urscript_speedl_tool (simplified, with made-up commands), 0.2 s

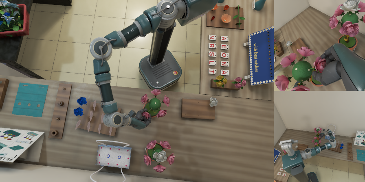R 54 968 97, 50 61 61, 57 30 -77, 12, tips 16 27 124, 15 64 125, 6 44 66, -10 42 59, -22 40 54. Base. Camera 1238, 0 97 22, 100 0 0

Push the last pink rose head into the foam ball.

speedl(in_tool([0.000, 0.000, 0.000, 0.00, 0.00, 0.00]), a=5)
rq_move(254)
set_thumb([0.000, 0.000, 0.000])
set_index([0.000, 0.000, 0.000])
set_middle([0.000, 0.000, 0.000])
set_ring([0.000, 0.000, 0.000])
set_little([0.000, 0.000, 0.000])
set_base([0.000, 0.000, 0.00])
